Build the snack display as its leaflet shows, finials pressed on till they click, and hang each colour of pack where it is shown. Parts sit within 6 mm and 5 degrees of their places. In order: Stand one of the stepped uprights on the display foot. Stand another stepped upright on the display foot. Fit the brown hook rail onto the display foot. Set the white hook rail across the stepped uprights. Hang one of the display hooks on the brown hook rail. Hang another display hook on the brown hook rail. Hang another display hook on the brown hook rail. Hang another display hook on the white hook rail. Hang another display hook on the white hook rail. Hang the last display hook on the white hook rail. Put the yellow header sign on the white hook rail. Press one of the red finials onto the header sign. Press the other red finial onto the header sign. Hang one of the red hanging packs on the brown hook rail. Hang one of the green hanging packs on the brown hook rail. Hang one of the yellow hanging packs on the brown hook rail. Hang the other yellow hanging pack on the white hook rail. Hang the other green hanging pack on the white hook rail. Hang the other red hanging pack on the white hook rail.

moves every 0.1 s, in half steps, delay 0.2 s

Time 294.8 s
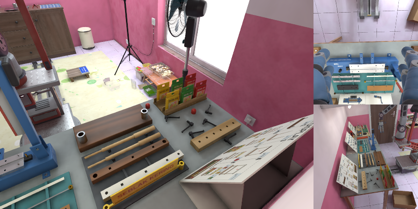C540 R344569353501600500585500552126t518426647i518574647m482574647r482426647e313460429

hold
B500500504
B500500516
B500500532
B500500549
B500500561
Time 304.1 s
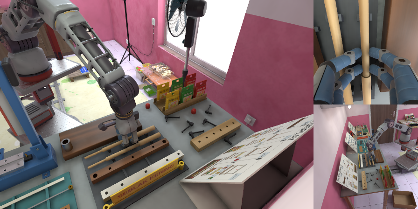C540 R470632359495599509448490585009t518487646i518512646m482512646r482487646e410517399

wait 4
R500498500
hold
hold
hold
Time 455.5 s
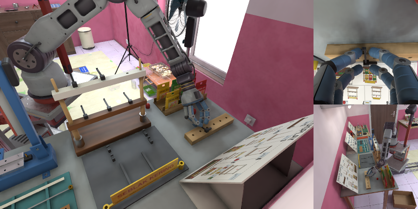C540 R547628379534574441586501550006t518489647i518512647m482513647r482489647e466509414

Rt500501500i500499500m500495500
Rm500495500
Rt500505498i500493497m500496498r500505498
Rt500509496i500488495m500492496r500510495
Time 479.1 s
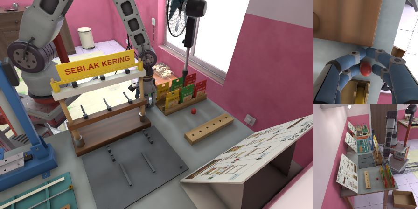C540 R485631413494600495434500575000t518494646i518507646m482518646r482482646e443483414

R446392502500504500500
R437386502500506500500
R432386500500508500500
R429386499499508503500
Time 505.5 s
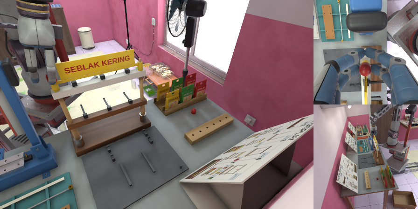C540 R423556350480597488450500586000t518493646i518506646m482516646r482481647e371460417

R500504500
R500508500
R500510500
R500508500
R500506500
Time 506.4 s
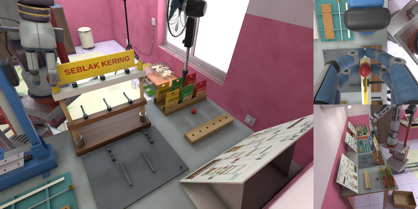C540 R423558349480597488450500586000t518493646i518506646m482516646r482481646e372460416

hold
R500506500
hold
R500506500
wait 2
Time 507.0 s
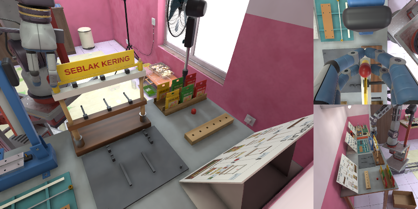C540 R423559349480597488450500586000t518493646i518506646m482516646r482481646e372460416

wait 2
R500500500i500498499
R500498500t500496500i500504500m500500499r500502499
R500498500t500488501i500513501m500505501r500498500
R500496500t500485501i500517501m500507501r500496500
R500488500m500507501r500495501
R500478500t500494500m500504500r500497500
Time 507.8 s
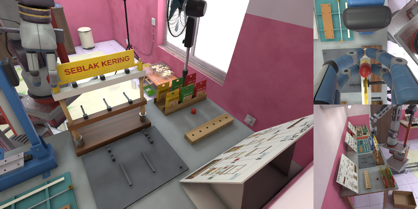C540 R423558350480597488450500586011t518485647i518513646m482518646r482480646e372460416

R500472500
R500472500
R500472500
R500476500
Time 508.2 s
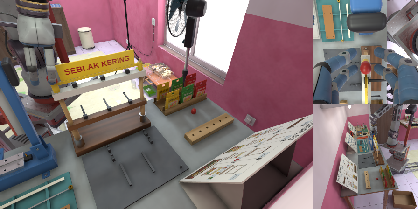C540 R423554350480597488450500586031t518477647i518523647m482523647r482477646e371460418

R500484500
hold
hold
hold
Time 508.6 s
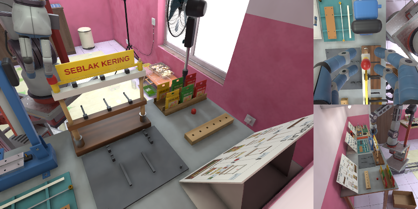C540 R423550350480597488450500586031t518476647i518523647m482523647r482477646e370460419

R500508500
R500518500
R500526500
R500528500
R500526500
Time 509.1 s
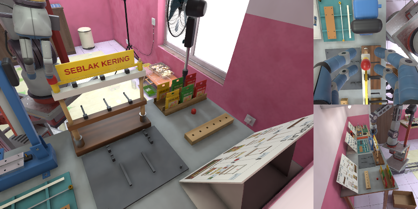C540 R423552350480597488450500586031t518476647i518523647m482523647r482477646e370460418

R500522500
R500514500
hold
hold
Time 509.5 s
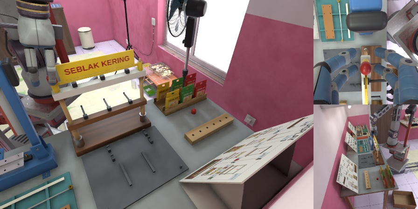C540 R423557349480597488450500586031t518476647i518523647m482523647r482477646e372460417

Rt500503500i500498500m500498500r500501500
Rt500506500i500495500m500495500r500504500
Ri500495500
Rt500506500i500495500m500495500r500504500
Rt500506500i500495500m500495500r500504500
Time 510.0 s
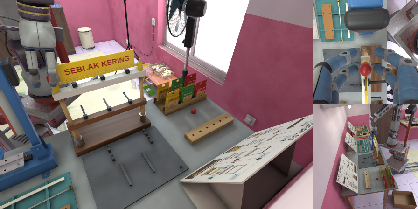C540 R423557350480597488450500586024t518480647i518521647m482521647r482479646e372460417

Rt500506500i500495500m500495500r500504500
Rt500506500i500495500m500499500r500500501
Rt500506500i500495500r500499500
Rt500506500i500494500
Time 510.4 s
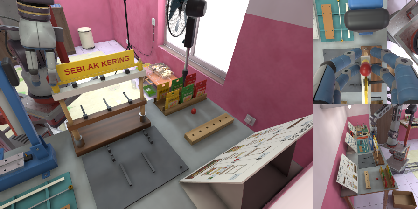C540 R423557350480597488450500586011t518488647i518515647m482517647r482481647e372460417

Rt500506500i500494500
Ri500494500
Rt500501499i500497499m500498499r500502499
Rt500504498i500494497m500493498r500507498
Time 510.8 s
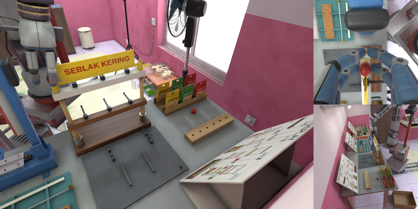C540 R423557350480597488450500586000t518495647i518509647m482517647r482480647e372460417

Ri500495497
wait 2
R500496500
R500494500
R500492500
R500492500
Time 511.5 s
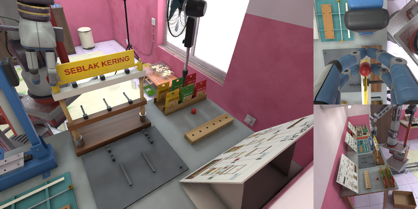C540 R423557350480597488450500586000t518496647i518508646m482516647r482481647e372460417

Rt500503498
Ri500496498
R502498499t500502498
hold
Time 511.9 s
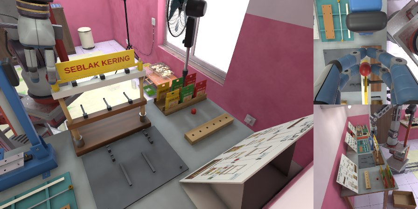C540 R423556350480597488450500586000t518496646i518508646m482516647r482481647e371460417

hold
R500504500
R500508500
R500510500
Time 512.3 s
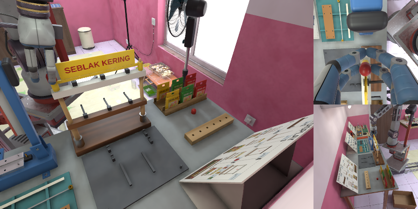C540 R423556349480597488450500586000t518495646i518508646m482516647r482481647e372460417

R498508501
R500506500
R500506500
R500506500
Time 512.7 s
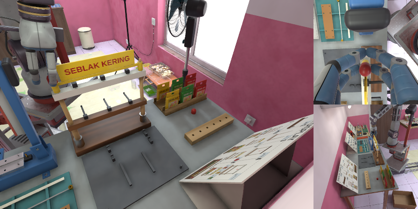C540 R423558349480597488450500586000t518495646i518508646m482516647r482481646e372460416

hold
hold
R500506500
R500508500
hold
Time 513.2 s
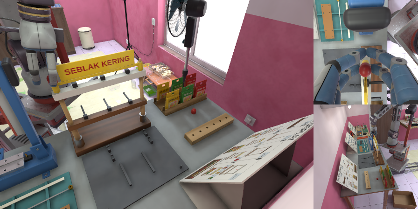C540 R423558349480597488450500586000t518495646i518508646m482516646r482481646e372460416

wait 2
R500500500t500500499i500499499m500496499r500504499
R500498500t500492500i500506500m500501499r500501499
Rt500484501i500514501m500506500r500497500
R500496500t500482501i500516501m500507500r500495500
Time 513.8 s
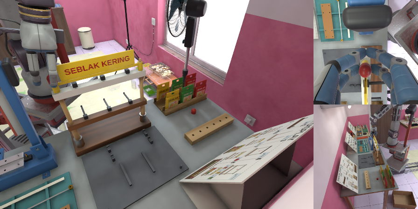C540 R423558349480597488450500586000t518494646i518508646m482516647r482481646e372460416

R501484502t500488501m500507501
R504466503t500495500m500503500
R514444509502504499500i500502500r500499500
R524426515501508497500t500501500i500499500
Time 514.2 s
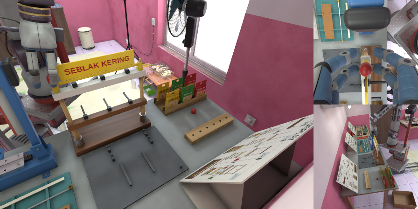C540 R423556350480597488450500586031t518476647i518523647m482523647r482477646e371460417

R539414527502512495500i500499500
R555414534501516493500
R575430539502520492500
R590452540502522492500
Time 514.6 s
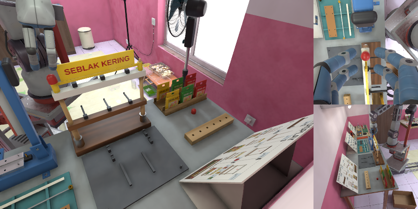C540 R429541354482598490455501589031t518477647i518523647m482523646r482476646e369460418

R605482539502520492500
R616506538502518492500
R625522535502518492500
R627528534502516492500
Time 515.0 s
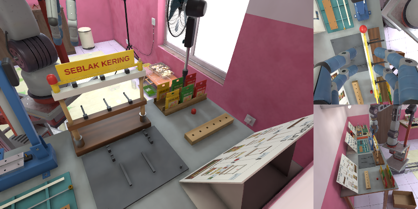C540 R447533362486599493468502595030t518477647i518523647m482523646r482476646e377460412

R629532533502516492500
R627534534502516492500
R627536534502516492500
R623540534501514493500
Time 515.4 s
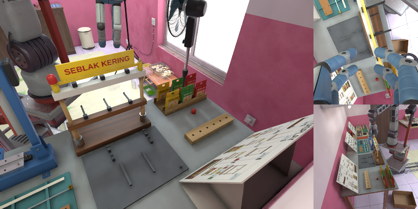C540 R473538369489599495479502598030t518477647i518523647m482523646r482476646e395462405

R614554534501512493500
R603568535502512492500
R592584537503512494500
R583596537502512495500
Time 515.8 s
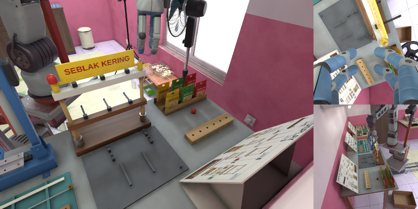C540 R497547376493600497489502599030t518477647i518523647m482523646r482476646e414467402

R576608536501510493500
R574610535501510493500
R574612535502510495500
R574612537502510495500
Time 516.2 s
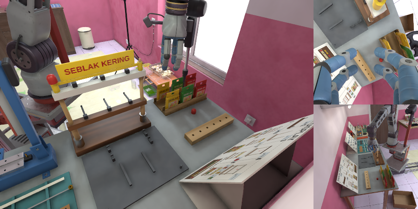C540 R513566383496600498496501600030t518477647i518523647m482523646r482476646e430475402

R573610538501510493500
R572610536501510493500
R572610536502510495500
R572612536502510495500
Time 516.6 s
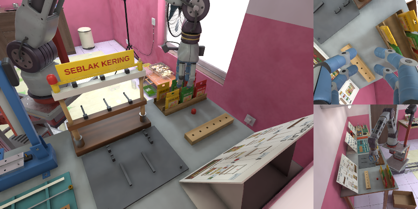C540 R528587391499600499504501600030t518477647i518523647m482523646r482476646e446486403

R570610537499510494500
R567608536499510494500
R555598534502508495500
R540588533503506496500
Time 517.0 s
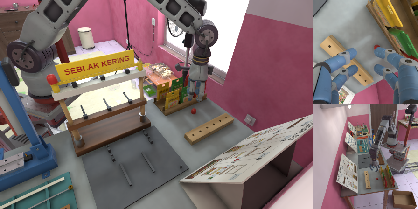C540 R543609399502600499511500599030t518477647i518523647m482523646r482476646e462502405

R522568529501504497500
R511552524
R500526513
R500510504
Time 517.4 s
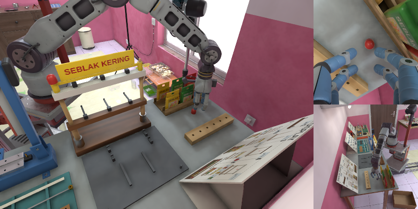C540 R550625405503600500515499599030t518477647i518523647m482523646r482476646e469513408

hold
hold
hold
R500510500
R500518500
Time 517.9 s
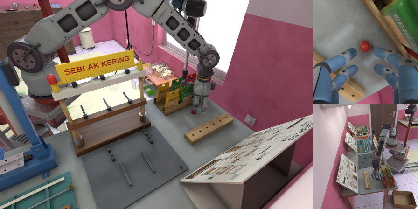C540 R550628406504600500515499599030t518477647i518523647m482523646r482476646e469513408

R500528500
R500528500
R500528500
R499522498
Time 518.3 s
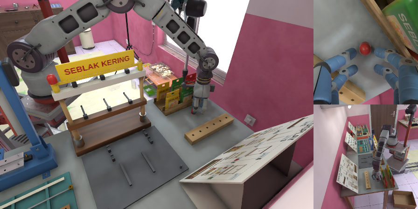C540 R550632406503600500515499599030t518477647i518523647m482523646r482476646e471516408

hold
hold
R501500502
Rt500504500i500496500m500497500r500503500
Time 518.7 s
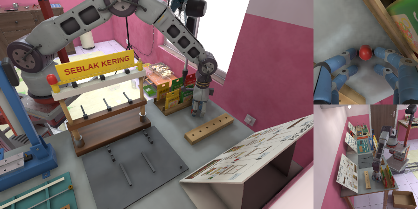C540 R550635406504600500515499599030t518477647i518523647m482523646r482476646e471517408

Rt500505500i500495500m500495500r500505500
Rt500505500i500495500
Rt500505500i500495500m500495500r500505500
Rt500505500i500495500m500495500r500505500
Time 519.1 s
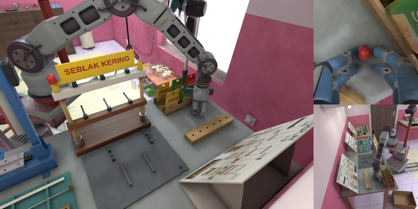C540 R550635406504600500515499599022t518481647i518520647m482519646r482480646e471517408

Rt500500499i500499500m500495500
R499500498499500498500t500499499m500495500r500505500
Ri500500499m500495500r500505500
Rm500495500
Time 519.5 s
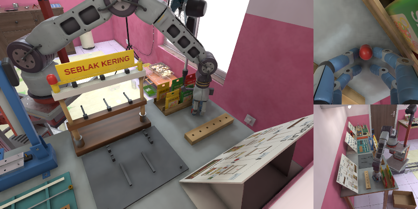C540 R550635406504600500515499599021t518482647i518519647m482514647r482485646e471517408

Rm500495500r500505500
Rm500495500r500505500
Rm500495500r500505500
Rm500496500r500505500
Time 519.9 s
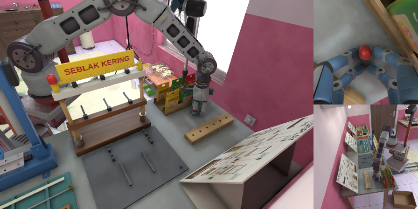C540 R550635406504600500515500599022t518482646i518519647m482508647r482491647e471517408

Rt500503499i500495499m500496498r500504498
Rt500509497i500487496m500488494r500511494
Rt500514495i500480492m500482490r500518490
Ri500480492m500481490r500518490
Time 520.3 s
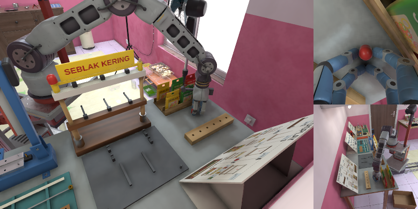C540 R550635406504600500515500599019t518483646i518518646m482506646r482494646e471517408

Rt500513495r500518491
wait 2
R498484501
R497466499
R491444496500496500500
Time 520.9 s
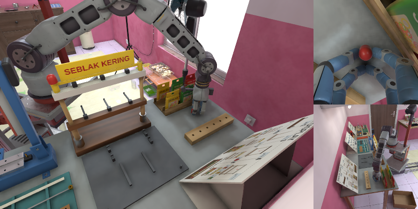C540 R550635406504600500515500599017t518484646i518517646m482505646r482494646e471516408

R481430490500492500500
R469410485500488500500
R460398481501484502500
R452390478501482502500
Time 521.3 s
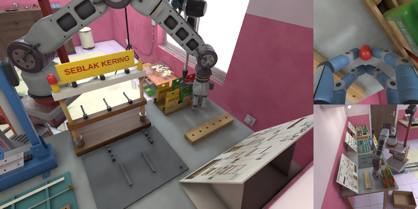C540 R547623405505600500511500599017t518484646i518517646m482505646r482494646e465506408

R445388477501480502500
R439388480500476500500
R436390482500474500500
R429394486498470501500
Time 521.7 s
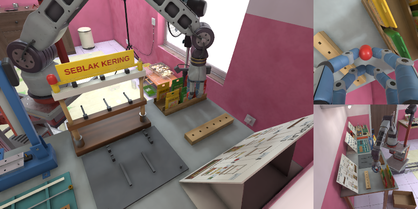C540 R537601401504600501498499600017t518484646i518517646m482505646r482494646e451490406

R424398486499468503500
R420402486499468503500
R417406481501472502500
R413410477501474502500
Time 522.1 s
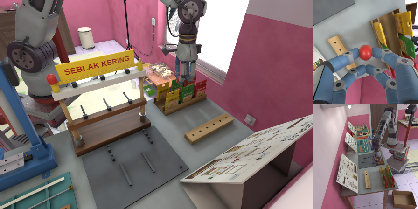C540 R523580398505600501477500597017t518484646i518517646m482505646r482494646e433476406

R410414471501474502500
R409418470498476501500
R412426472498480501500
R426444476499486503500
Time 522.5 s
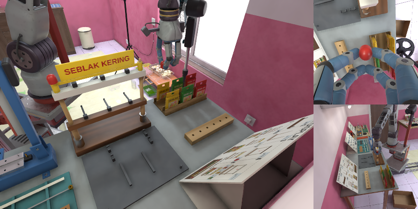C540 R505562393505600502460500591017t518484646i518517646m482505646r482494646e412466406

R440466482501488502500
R460488490501492502500
R476502497
R491508500
